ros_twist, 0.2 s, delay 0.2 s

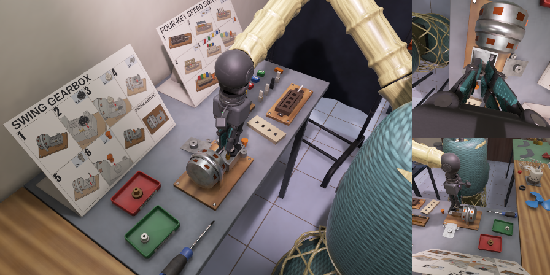R 499 105 120, 0 -1 -100, 100 -6 0, 11. Camera 190 639 761, 41 -56 -72, -81 -59 0

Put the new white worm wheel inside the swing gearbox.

twist: {linear: {x: 0.001, y: -0.002, z: -0.035}, angular: {x: 0.00, y: 0.00, z: 0.00}}
gripper: {position: 0.000}
